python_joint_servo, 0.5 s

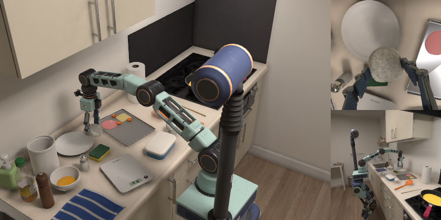R joints 1 58 7 43 -5 76 163, 715 21 122, 4 2 -100, 35 -94 -1, 80. Torso joints 349. Base. Camera -474 977 1194, 51 -66 -55, -79 -61 0
arm.servo_j([0.025, 1.013, 0.126, 0.755, -0.088, 1.334, 2.847])
arm.gripper.move(0.080)
torso.move(0.349)
base.move(0.000, 0.000, 0.000)

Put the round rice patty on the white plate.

arm.servo_j([-0.003, 1.047, 0.125, 0.721, -0.092, 1.323, 2.845])
